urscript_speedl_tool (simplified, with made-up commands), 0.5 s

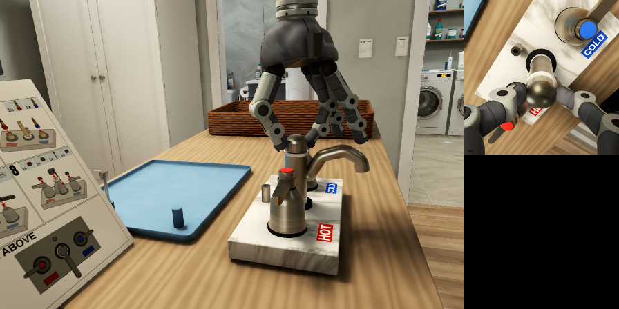R 98 122 515, 0 100 -1, 97 0 25, 29, tips 0 -28 176, 30 95 176, 0 25 178, -30 98 175. Base. Camera 1117, -1 28 96, 100 5 0

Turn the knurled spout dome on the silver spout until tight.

speedl(in_tool([-0.002, 0.000, 0.000, 0.00, 0.00, 0.00]), a=5)
rq_move(189)
set_thumb([0.000, -0.048, 0.013])
set_index([0.000, 0.000, 0.000])
set_middle([0.000, 0.062, 0.022])
set_ring([0.000, 0.000, 0.000])
set_base([0.000, 0.000, 0.000])
